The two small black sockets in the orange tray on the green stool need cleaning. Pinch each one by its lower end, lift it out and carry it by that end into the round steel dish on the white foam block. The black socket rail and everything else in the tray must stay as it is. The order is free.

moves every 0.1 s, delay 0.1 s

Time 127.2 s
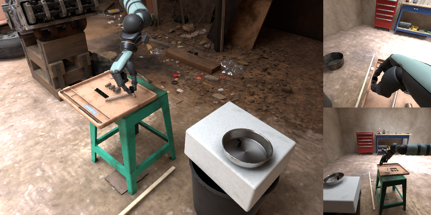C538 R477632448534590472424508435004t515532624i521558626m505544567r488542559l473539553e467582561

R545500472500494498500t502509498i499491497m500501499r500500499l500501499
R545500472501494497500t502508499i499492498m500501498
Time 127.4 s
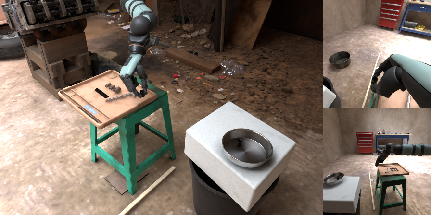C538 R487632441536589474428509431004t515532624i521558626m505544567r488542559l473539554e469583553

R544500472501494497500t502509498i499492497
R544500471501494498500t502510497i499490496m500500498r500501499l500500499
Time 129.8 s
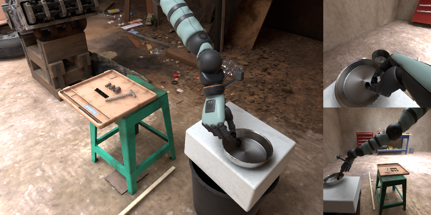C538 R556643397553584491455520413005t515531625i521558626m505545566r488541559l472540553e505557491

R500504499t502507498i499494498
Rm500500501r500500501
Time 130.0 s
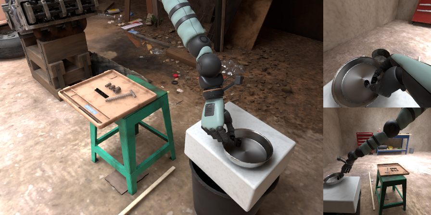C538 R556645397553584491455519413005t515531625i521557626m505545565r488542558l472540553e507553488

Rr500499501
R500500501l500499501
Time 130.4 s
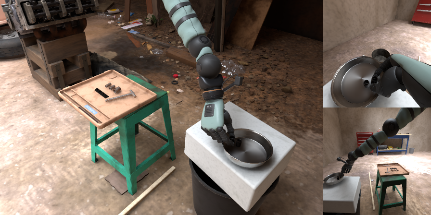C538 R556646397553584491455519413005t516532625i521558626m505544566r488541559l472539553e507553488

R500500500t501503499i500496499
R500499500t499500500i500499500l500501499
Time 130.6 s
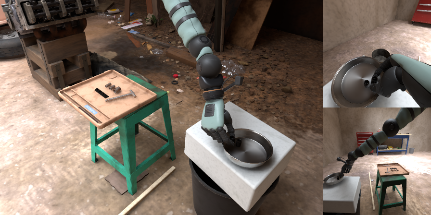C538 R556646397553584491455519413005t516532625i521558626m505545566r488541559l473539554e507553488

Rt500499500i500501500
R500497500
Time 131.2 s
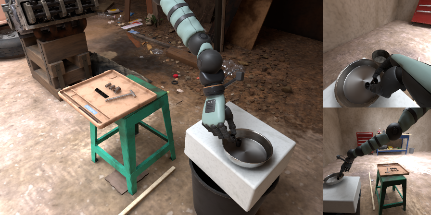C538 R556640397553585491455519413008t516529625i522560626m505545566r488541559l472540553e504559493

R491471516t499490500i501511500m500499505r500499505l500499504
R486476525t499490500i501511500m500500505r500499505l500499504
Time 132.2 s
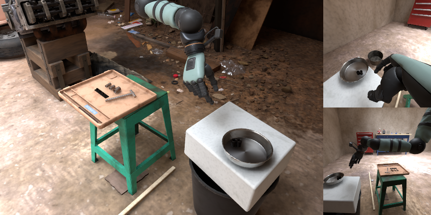C538 R542619421553584491455519413032t515514625i523578626m505544574r489540566l473538559e488579523

hold
R500500500
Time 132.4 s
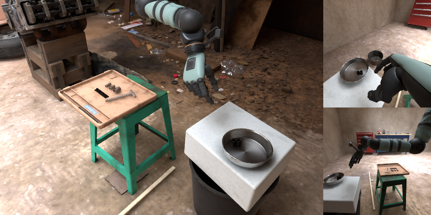C538 R542619421553584491455519413032t515514625i523578626m505544574r489540566l473538559e488579523

hold
hold
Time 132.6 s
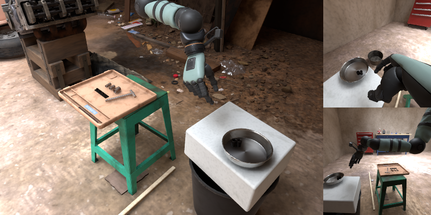C538 R542619421553584491455519413032t515514625i523578626m505544574r489540566l473538559e488579523

hold
hold
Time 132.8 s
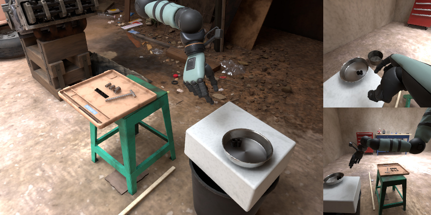C538 R542619421553584491455519413032t515514625i523578626m505544574r489540566l473538559e488579523

hold
hold
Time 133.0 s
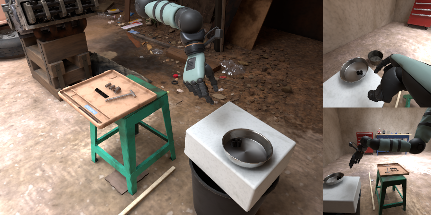C538 R542619421553584491455519413032t515514625i523578626m505544574r489540566l473538559e488579522

done
